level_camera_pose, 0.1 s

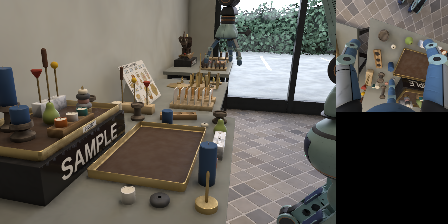R 248 128 1185, 0 100 0, -47 0 -88, 142, tips 0 -82 147, 71 41 147, -71 41 147. Base. Camera 428, 0 29 96, 100 -1 0
R562532546500600500453500412142t500500500i500500500m500500500 B500500500

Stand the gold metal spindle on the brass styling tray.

Rt500501500i499500500m501500500
